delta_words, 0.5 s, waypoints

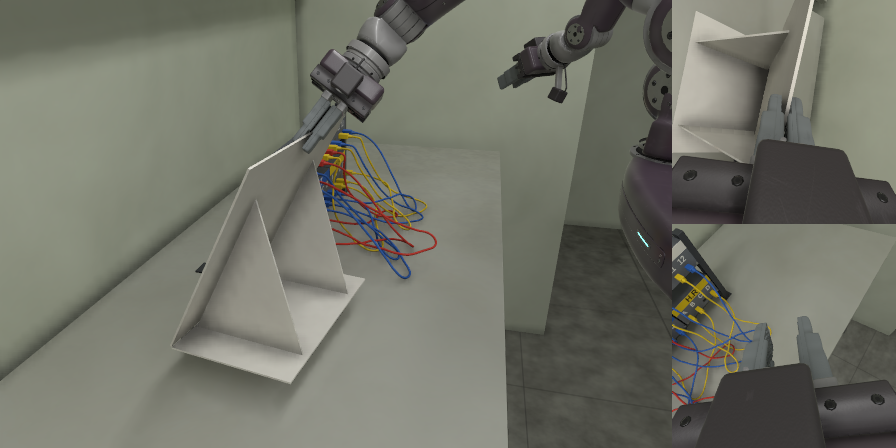R 384 209 1218, -35 52 78, 91 0 41, 27. L -46 208 744, -62 72 -31, -78 -56 26, 7. Base. Camera 563, 0 41 91, 100 1 0

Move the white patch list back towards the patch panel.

R near 1 L right 1 down 46 away 3 tipnear 1 tipright 4 close 7 B500500500
